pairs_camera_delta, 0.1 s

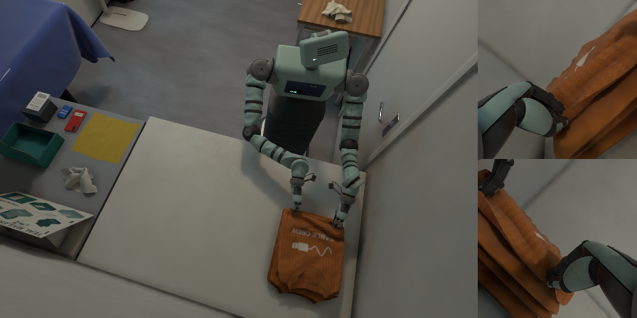R 252 231 1255, -10 83 54, -15 53 -84, 0, tips 11 33 105, 17 41 105, 3 41 106. L 424 287 1230, -13 73 67, 27 -62 73, 0, tips 14 -35 103, 19 -47 105, 4 -47 105. Base. Camera 1315, 1 -42 -91

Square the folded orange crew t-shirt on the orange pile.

R: position x=+1 y=-3 z=+2 thumb thumb_x=+3 thumb_y=+23 thumb_z=-10 index index_x=-1 index_y=-13 index_z=-6 middle middle_x=+1 middle_y=-7 middle_z=-4 | L: position x=+1 y=-3 z=+2 rotation rx=-1.4 ry=-0.5 rz=+0.2 thumb thumb_x=+1 thumb_y=-19 thumb_z=-9 index index_x=-2 index_y=+14 index_z=-6 middle middle_x=+0 middle_y=+7 middle_z=-3
